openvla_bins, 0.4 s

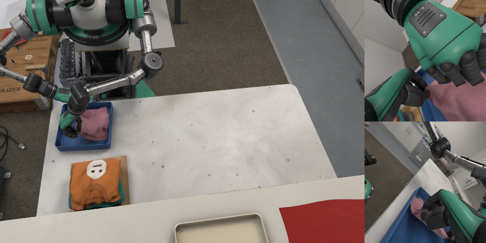R -450 -65 1230, 17 61 77, 98 -20 -6, 0, tips 16 44 122, 20 58 125, 4 57 124, -12 53 122, -28 55 110. L -440 37 1168, 18 65 74, 98 -20 -6, 0, tips 16 -45 122, 19 -60 126, 4 -57 125, -13 -52 122, -28 -55 109. Base. Camera 1093, 2 -53 -85

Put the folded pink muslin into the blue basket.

111 138 140 126 133 125 0 128 128 128 128 128 128 128 128 128 128 128 128 128 128 128 111 138 140 124 134 126 0 128 128 128 128 128 128 128 128 128 128 128 128 128 128 128 128 128 128
